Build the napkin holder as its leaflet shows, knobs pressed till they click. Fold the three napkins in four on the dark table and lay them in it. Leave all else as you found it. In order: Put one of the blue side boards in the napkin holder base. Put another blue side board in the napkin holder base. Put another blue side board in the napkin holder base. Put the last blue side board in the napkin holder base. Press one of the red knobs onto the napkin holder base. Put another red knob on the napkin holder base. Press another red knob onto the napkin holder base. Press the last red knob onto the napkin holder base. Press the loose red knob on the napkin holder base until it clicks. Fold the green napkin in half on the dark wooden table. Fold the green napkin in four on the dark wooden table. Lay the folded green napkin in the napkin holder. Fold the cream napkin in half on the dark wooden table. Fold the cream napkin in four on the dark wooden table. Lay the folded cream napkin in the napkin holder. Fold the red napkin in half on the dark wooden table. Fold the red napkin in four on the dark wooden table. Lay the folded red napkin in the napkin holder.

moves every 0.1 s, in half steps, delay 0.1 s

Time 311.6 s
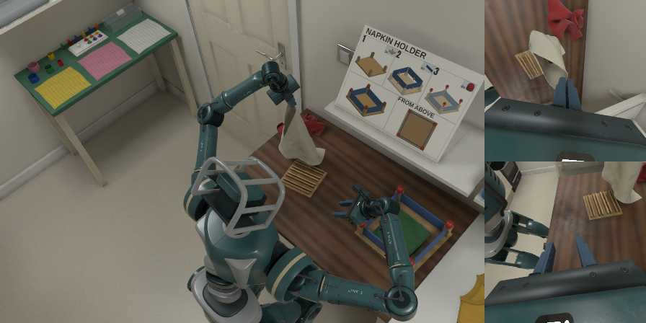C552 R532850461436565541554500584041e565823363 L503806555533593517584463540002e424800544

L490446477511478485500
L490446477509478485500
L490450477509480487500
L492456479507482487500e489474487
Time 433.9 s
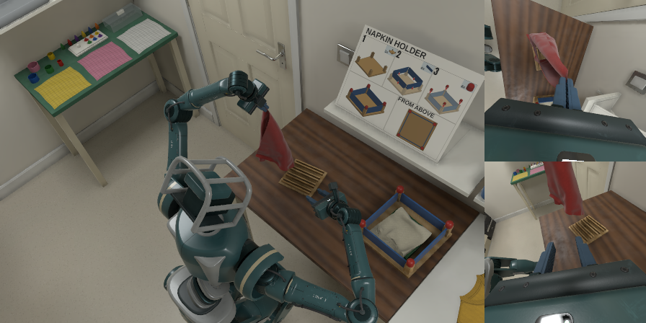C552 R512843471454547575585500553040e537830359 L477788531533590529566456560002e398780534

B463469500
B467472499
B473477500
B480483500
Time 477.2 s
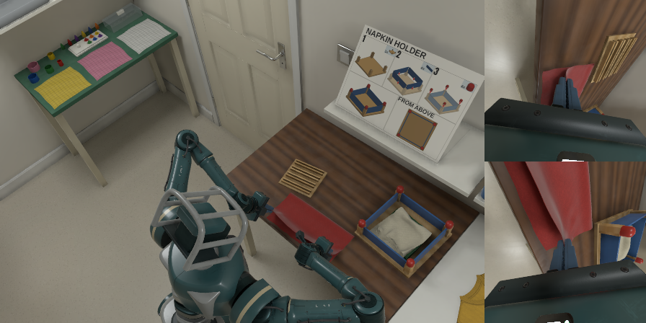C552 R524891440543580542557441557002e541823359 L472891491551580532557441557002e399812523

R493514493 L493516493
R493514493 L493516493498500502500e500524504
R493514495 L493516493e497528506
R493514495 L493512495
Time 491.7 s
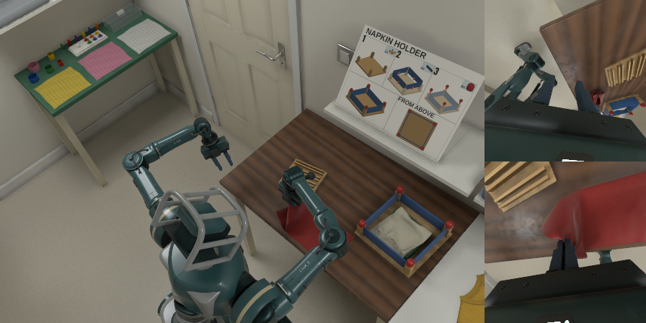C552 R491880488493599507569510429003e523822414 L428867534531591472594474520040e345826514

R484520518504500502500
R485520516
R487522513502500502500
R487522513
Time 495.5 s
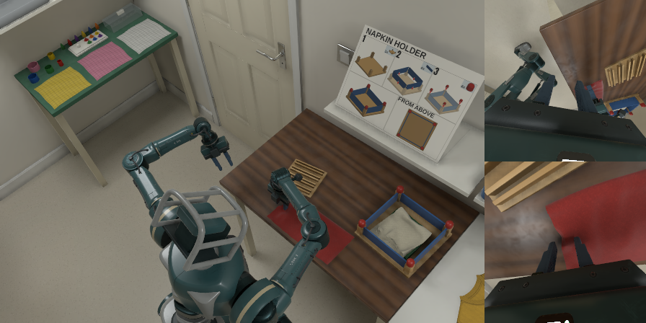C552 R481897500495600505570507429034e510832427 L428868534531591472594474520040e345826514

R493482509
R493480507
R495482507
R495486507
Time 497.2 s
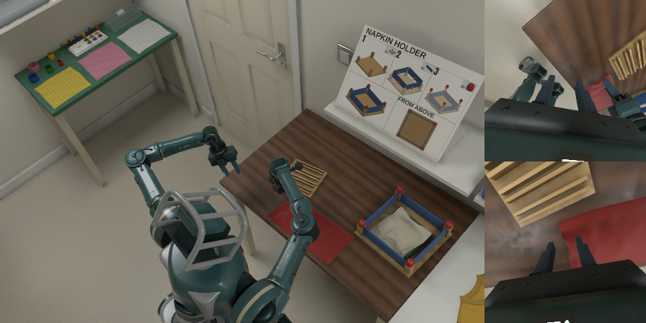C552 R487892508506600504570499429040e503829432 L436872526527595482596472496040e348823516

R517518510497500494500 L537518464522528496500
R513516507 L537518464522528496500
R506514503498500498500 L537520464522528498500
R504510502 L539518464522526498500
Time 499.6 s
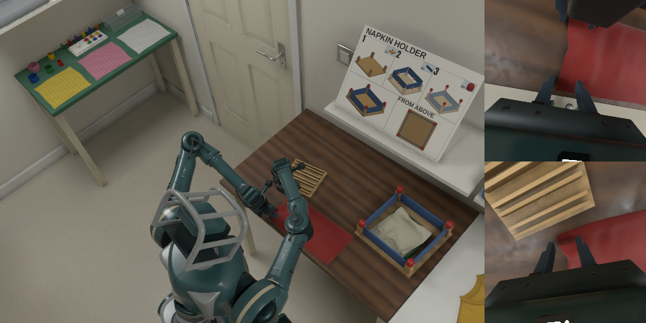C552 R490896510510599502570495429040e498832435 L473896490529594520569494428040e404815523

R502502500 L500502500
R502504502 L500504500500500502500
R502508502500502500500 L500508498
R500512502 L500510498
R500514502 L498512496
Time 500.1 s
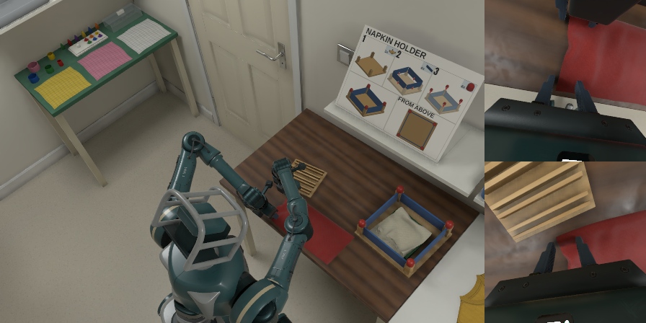C552 R491898510510599502570495429040e498833435 L473897490528594520569495428040e404815523

R500514502 L498512496
R502512500 L498510496
R502510500 L500508498
R502506500 L500506498
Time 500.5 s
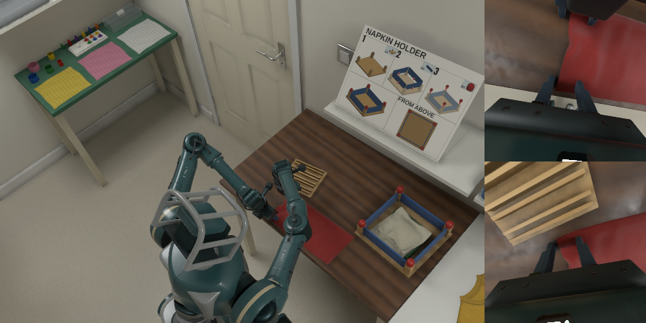C552 R491900510510599502570495429040e497834435 L472899489528594520569495428040e405817523

hold
R500506502500502498500
hold
hold
R502504500500500500500
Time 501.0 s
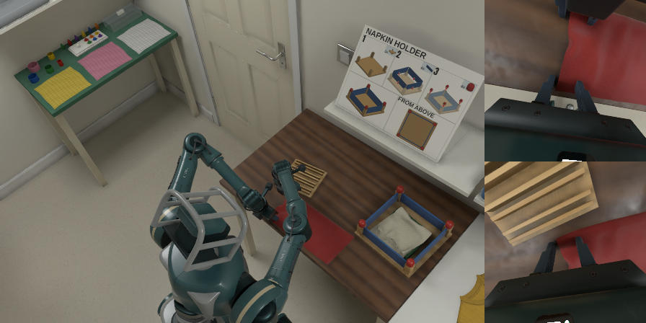C552 R491900510510599502569495428039e496834435 L472899489528594521569495428040e406817523

R502504500500500500497 L500504500500500500496
L500504498
R504504498500500498494 L502504498498500500496
R506504497 L502504496
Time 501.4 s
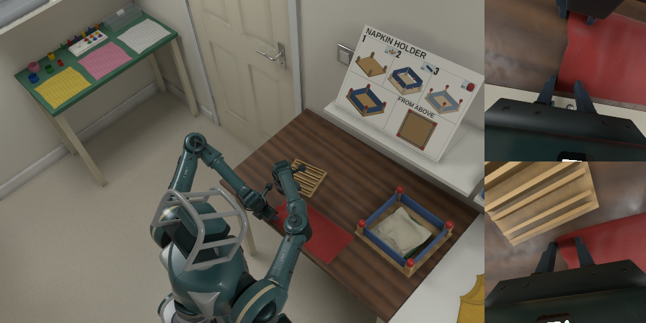C552 R491900510510599503570495428037e497834435 L472899489528594521569496428036e406817523

R508502495498500500496 L502504498500500500496
R508502495 L504504496
R506502495500502500495 L504504498500500502496
R506502495 L502504498
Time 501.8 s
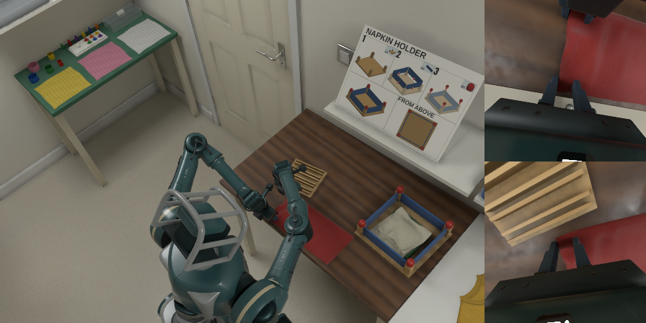C552 R491900510510599503570495429029e498834435 L473899488528594520569495427028e406817523

R506502495500500498496 L502504498500500502495
L502504498
R504502498498500500496 L502504498500498500496
R504502496 L504504498
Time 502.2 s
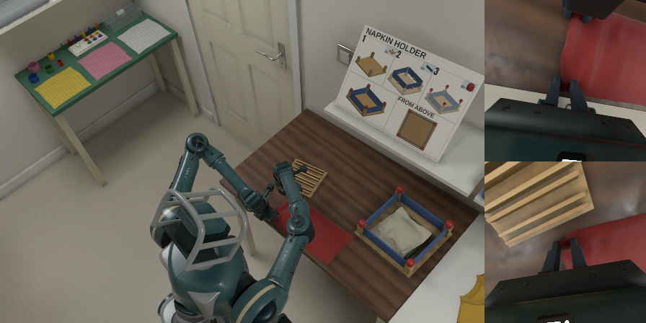C552 R492900509510599503569495428020e499834434 L473899488528594521569496427020e408817522

R502502498500500500496 L504504498500500500496
R502502498 L502504498
R502502498500500500497 L502504496498500502496
R504502498 L502504496
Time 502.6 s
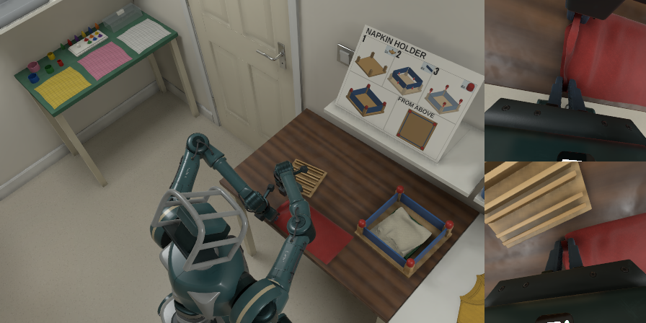C552 R493900508510599502569494428013e500834434 L474899487528594521569495428013e408817522

R504502498500500500495 L504504498500500500496
R504502498 L504504498
R504502498500500500495 L502504498500500500495
R504502498500500500495 L502504498
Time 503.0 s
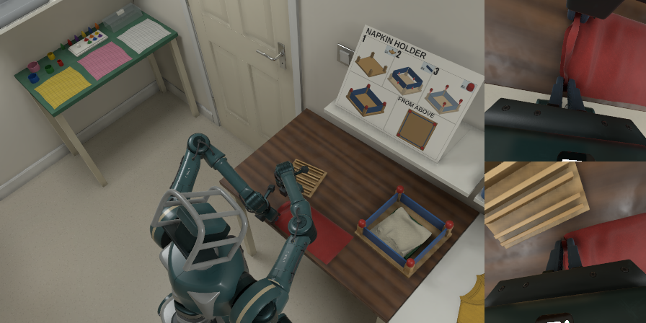C552 R493900508510599502569494428011e501834433 L475899486528594521569495428010e409817522

R502502498500498500495 L504504498
hold
R502502500500500500500
hold
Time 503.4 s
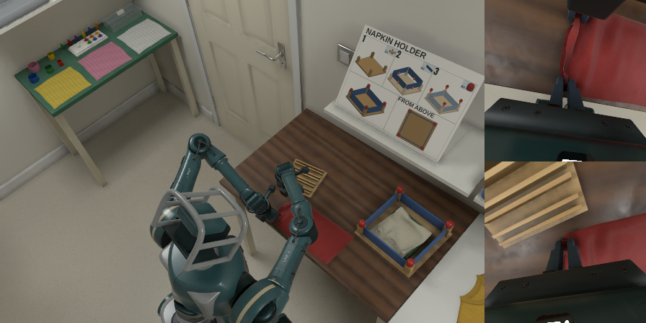C552 R494900507510599502569494428010e501834433 L475899486528594521569495428009e410817522

hold
R500502500
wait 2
R502498500 L500500498
R502492500 L502496498
R504484498502500502500 L504490498500500502500
R504478496 L504482496
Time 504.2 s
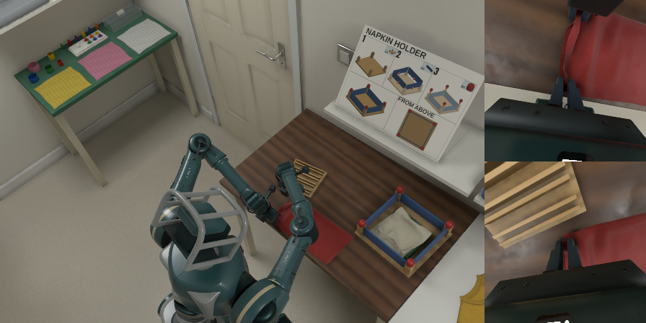C552 R494899507510599502569494428010e502833433 L475899486527594520569495428009e410817522

R507474493502498504500 L505476493502500502500
R509470493 L507472491
R513466491502500502500 L509468489502498502500
R515466488502500502500 L511468487502498502500e517472486
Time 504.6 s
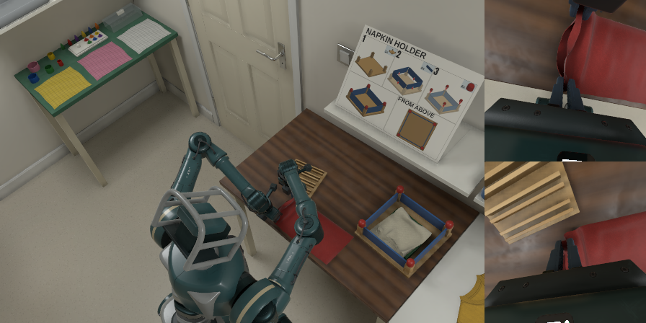C552 R496893506508600504570497429010e506830430 L476893484526594522569497428009e411814521

R515468488502500504500 L511470489502500504500
R513472491502500504500 L511472489502500504500
R509480493 L507478491
R508486495 L506486495
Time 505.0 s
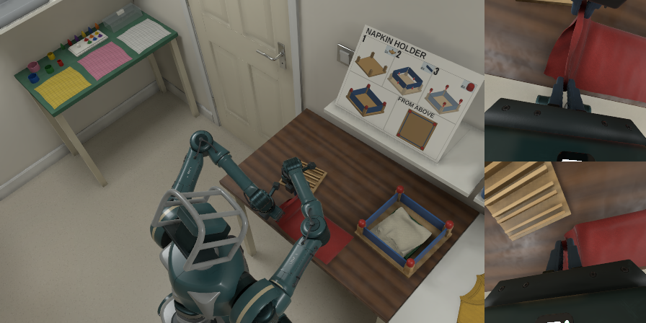C552 R499887504507600506570499429010e511826427 L478887482524594523570500428009e415809518

R504492498 L504494498
hold
hold
L500500500
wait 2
R498504500 L498502502
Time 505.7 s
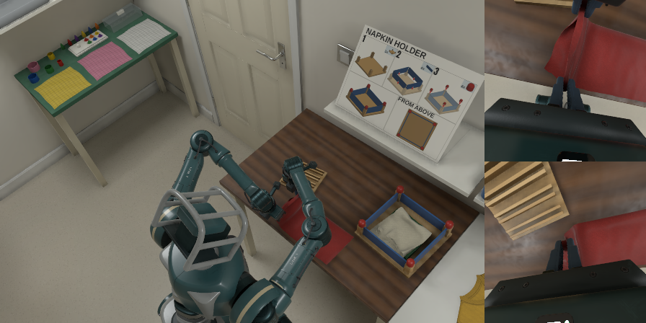C552 R500885503506600506570500429010e512825426 L479886481524594523570500428009e416808517

R496508502 L496506502
R493512507 L494512505498500500500
R491516509500500498500 L493516509
R487522511 L491520511496500500500
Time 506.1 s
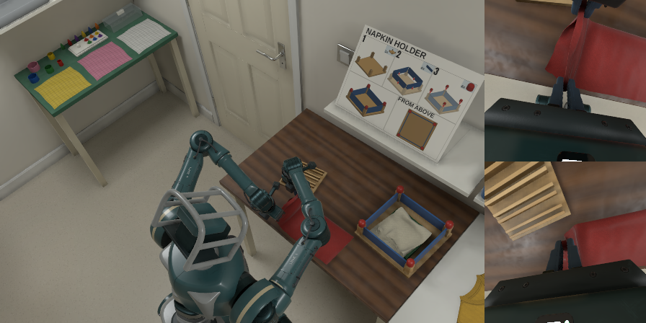C552 R499887504506600506570499429010e511826427 L478887482524594523570499428009e415809518

R487524511500500498500 L489522511496500498500
R487524511498500498500 L489522511496500498500
R487524509 L489522511496500500500
R489522507498500498500 L491522509
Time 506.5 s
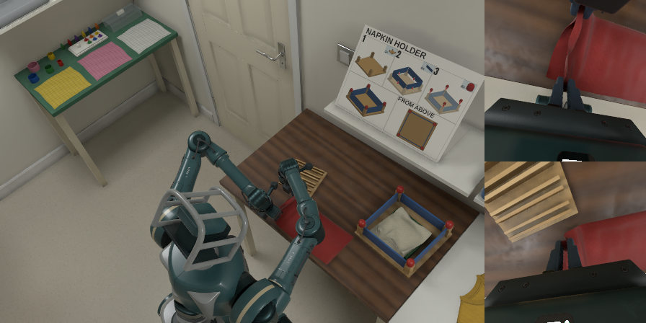C552 R496892506508600504570498428010e507828430 L476892484524595520570497428009e412812520

R493520507500500498504 L495520507496502500504
R495518507500500498500 L494516505496502500500
R494516505498500498510 L494516505496500502510
R494512505 L494512505494500503500
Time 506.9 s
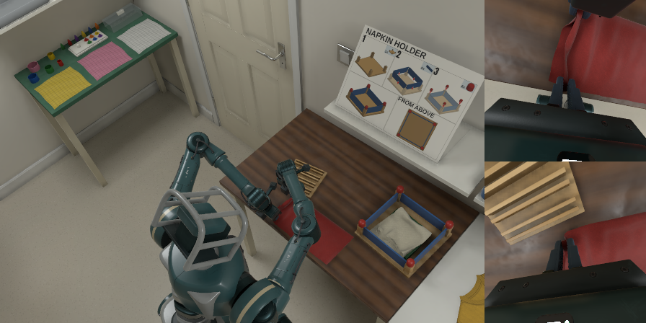C552 R494897508509600504570496429016e504831432 L475896486524596517569496428015e409815521

R496508504 L496508504494500503500
R494504503 L496504504494500503500
R494502503498500498505 L496502504494500503506
R494500505 L494500505494500503500
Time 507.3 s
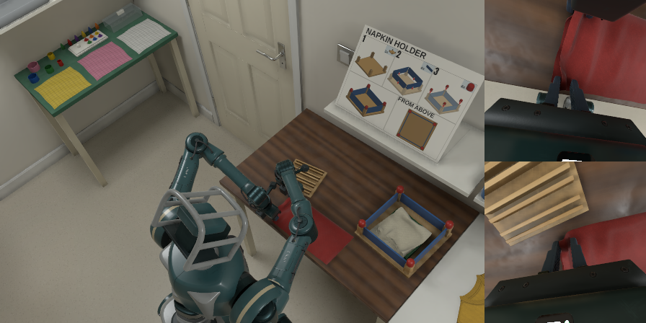C552 R493898508510599503570495428025e501832433 L474898487522597513569494428024e407816522

R494498505498500500507 L494498505494500505507
R496498502498500500500 L494498505494500505500
R496498502498500500508 L496498504494500503507
R494498505 L496498504494500503500
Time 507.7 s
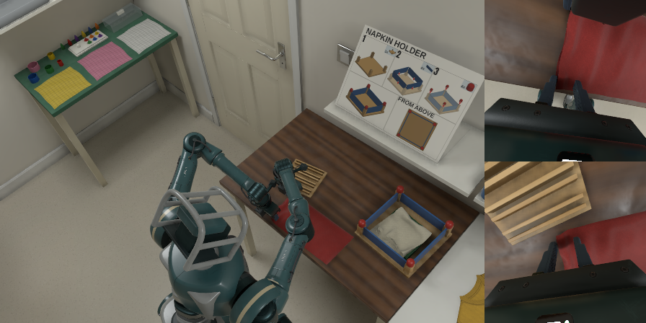C552 R492898509510599501570494429037e498833434 L473897488519598509570493428037e405817523

R494498505498500498503 L494500505492502505504
R496498504 L494500505494502505500
R496498502 L494498505494500503500
R496498502 L496498502496500502500
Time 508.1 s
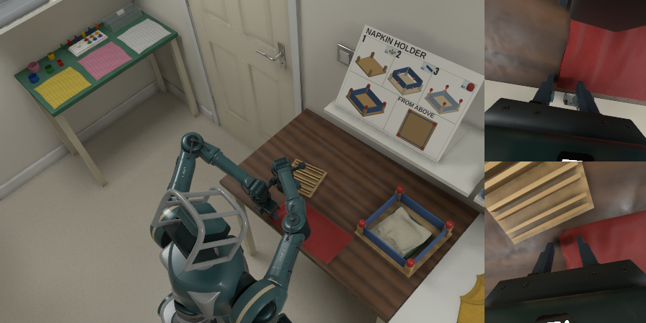C552 R491897510511599500570492429044e495833436 L472897488517598504569491428044e403817524

R496498502 L498500502496500502500
L498500502
hold
hold
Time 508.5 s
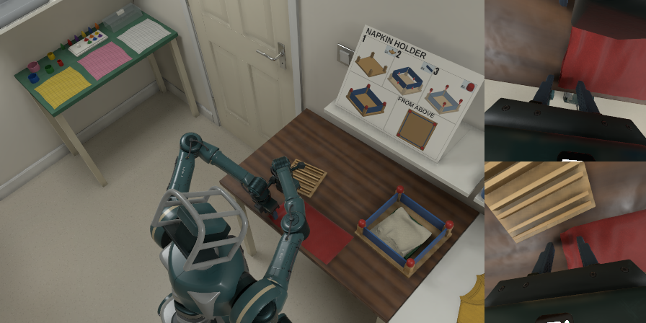C552 R491897510511599500570492429044e495833436 L471897489516599502569490429044e402817524

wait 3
R500500502
hold
R500502500498500500500
hold
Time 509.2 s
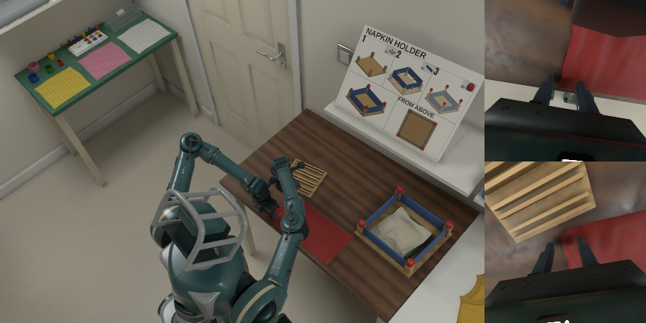C552 R491897511511599500570492429044e494833436 L471897489516599502569491428044e402817524

hold
R502500500 L502502500
R504502500 L504502502498500502500
R508506497498500500500 L506504501
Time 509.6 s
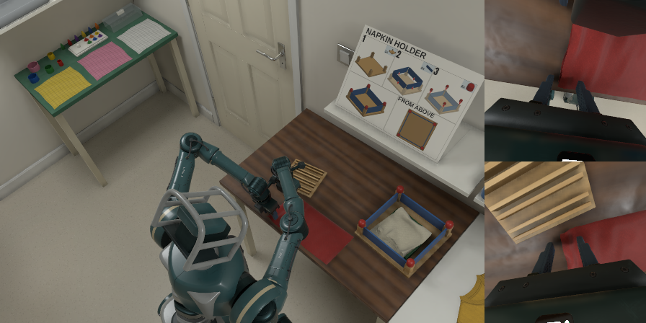C552 R491897510511599499570492429044e494833437 L471897489516599502569491428044e402817524

R510510495 L508508501498500502500
R510510495498500500500 L508510501
R508510497498500500500 L506510501
R504510500 L502508502
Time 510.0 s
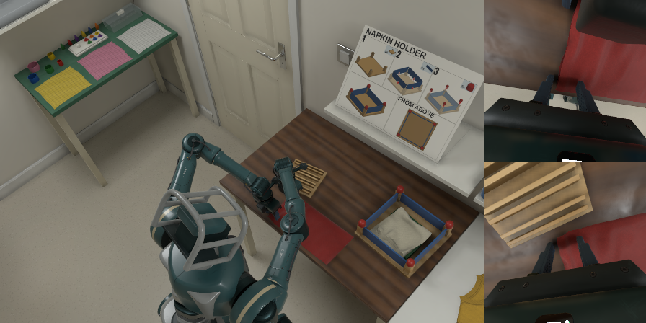C552 R493899510511599498570491429044e494834436 L473899489514599501569491429044e404818524

R500508500 L500508502
R500504500
L500504500
hold
hold
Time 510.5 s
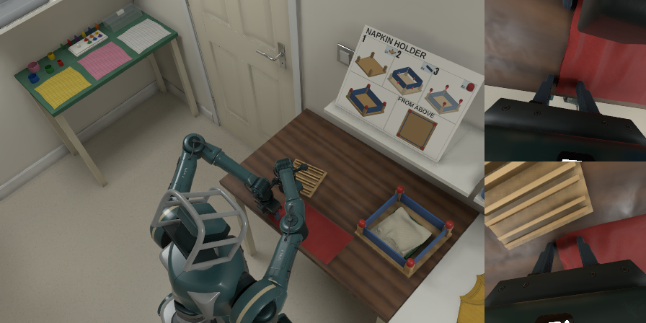C552 R493900510510599498570491429044e494835437 L473899489514599501569491429044e404819524

hold
R500504500500500500496 L500504500498500500495
R500504498 L502504498
R504504496498500500494 L504504496498500500493
L505504493
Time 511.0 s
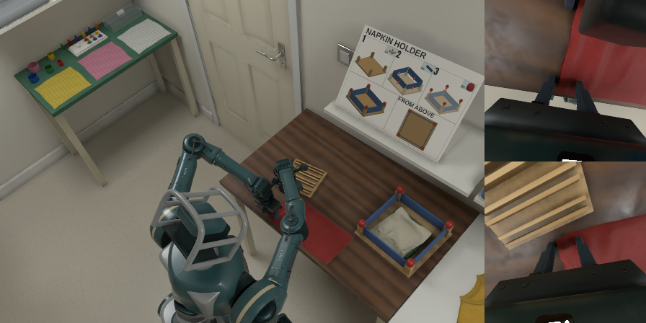C552 R493900510510599498570491429036e494835436 L473900490513599501570491429036e404819524

R506504495498500498495 L505504493500500498495
R507504493 L505504493
R507502493500500498495 L505504493498502498495
R507504493 L507504493
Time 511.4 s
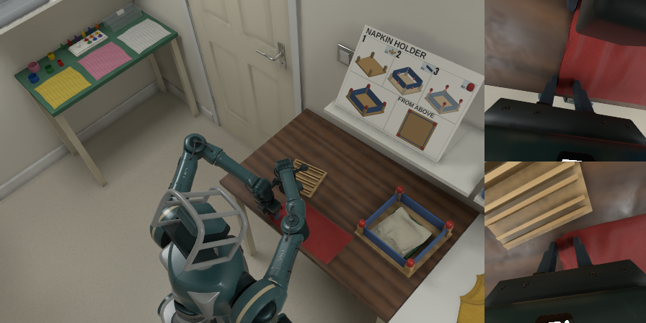C552 R493900509510599498570491429028e495835436 L474900489513599501570492429027e405819523

R508502495498500500495 L507504493498500498495
R508502495 L507504493
R506502497500500500496 L505504493500500498495
R504502496 L505504493
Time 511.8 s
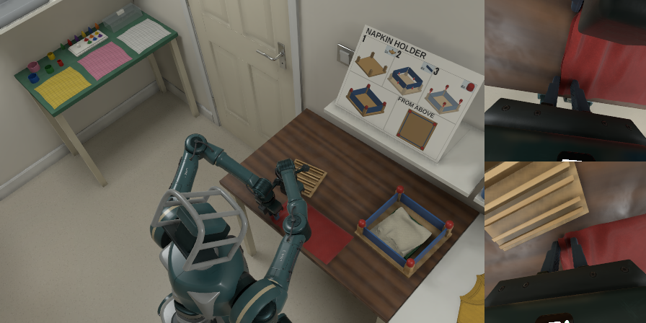C552 R494900508510599497570491429018e496835435 L474900488513599501569491428019e406819523

R506502495500500498495 L505504493498500498494
R506502495 L506504495
R506502495500500500496 L506504495498500500496
hold
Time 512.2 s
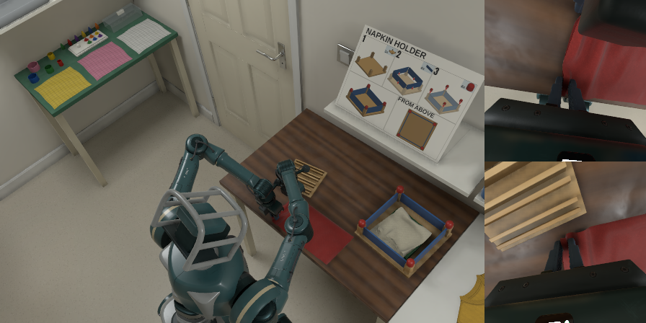C552 R495900507511599497570491429012e498835435 L475900487514599501569491429011e407819523

R504502498500500500496 L506504495500500500496
R504502498 L504504496
R506502495498500500495 L504504496500500498495
R506502495498500500495 L504504496500500500495
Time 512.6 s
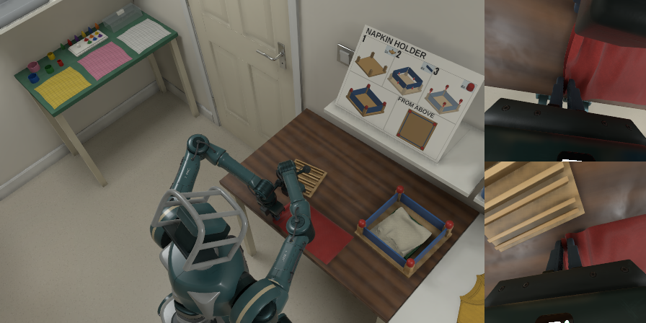C552 R496900507510599498570491429009e499834434 L476900487514599501569491429008e408819523

R504502498500500500495
R504502498500500498495 L502504498
Le502496500
R502502500500500500500
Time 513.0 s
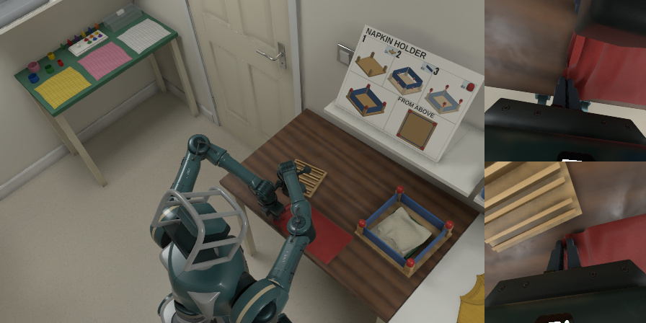C552 R496900506511599497570490429008e500834434 L477900486514599501569491429003e409819522

hold
hold
R502498502 L500500498
R502494500502500500500 L500496498
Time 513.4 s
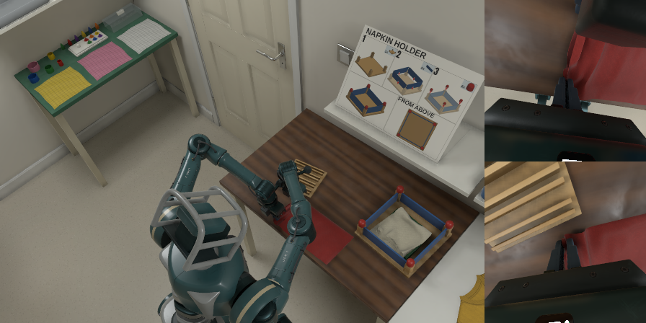C552 R496900506510599497570491429008e500834434 L477900486514599501569491429003e409819522

R502486500504500502500 L500488496502500502500
R506478497504500504500 L502480496504500502500
R508472495505500506500 L505474493506500501500
R509470493505500506500 L507470491508500501500
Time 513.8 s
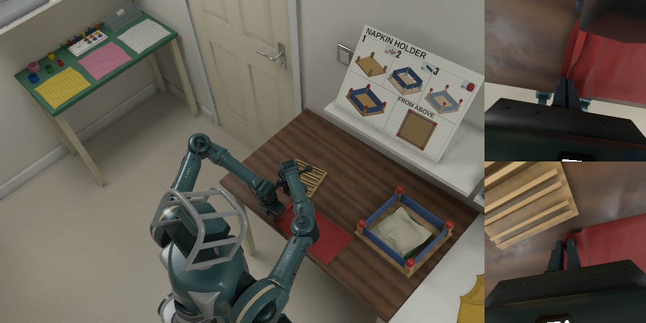C552 R497897506509600499570494429008e503832432 L477897485513599503570493429003e410817522

R511468491 L507470489508500501500
R511470491502500504500 L507472489506500501500
R510478495 L505478491504500500500
R510484497502500502500 L503486494
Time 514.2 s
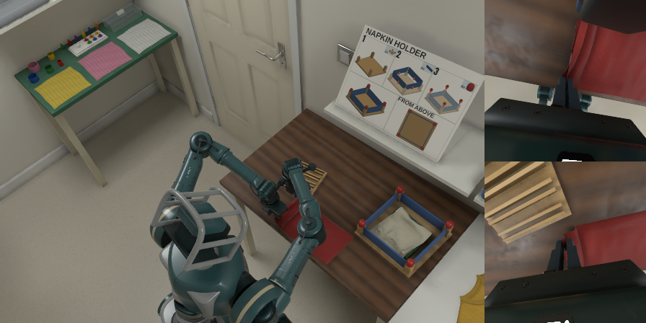C552 R499891504506600501570497429008e508828429 L479891483512599508570497428003e413813520

L502494496502500500500
hold
R502500500 L500500498
hold
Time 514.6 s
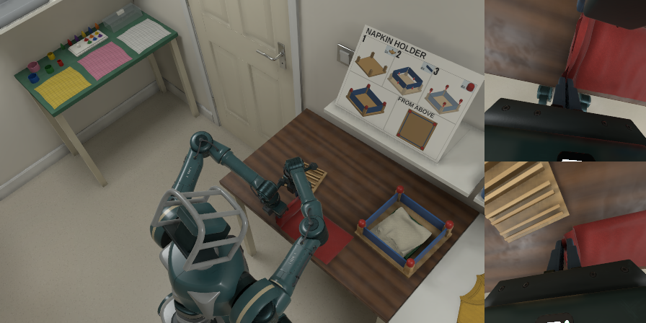C552 R500889503505600502570498429008e509827428 L479889483513599510570498428003e414812519

R502500502
hold
hold
R504496500502500500500 L500496496
R506490495 L503490494
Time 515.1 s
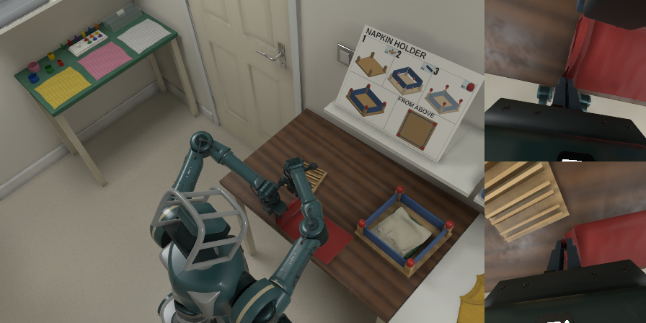C552 R500889503505600502570498429008e510827428 L479889483513599510570498428003e414812519

R511480491 L509480489
R515472488502500502500 L513472485502500500500e515478486
R519464486504500504500e524472478 L514466482
R520460482e525470471 L518462480504500502500
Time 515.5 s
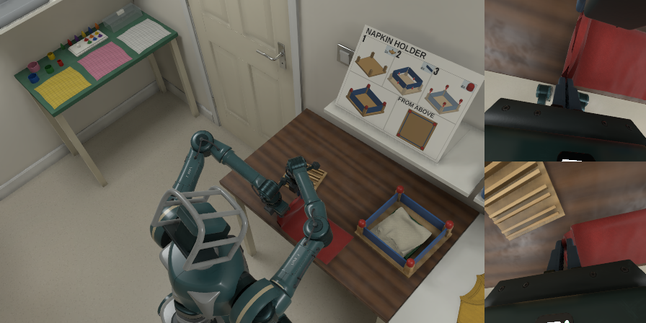C552 R502885501504600503570500429008e513825425 L481885481513599510570498428003e416809518

R522460480504500502500 L520460480
R524462480 L522460476502498500500
R526466477504500502500 L524466476502498500500
R527472473504500504500 L525472473504500500500
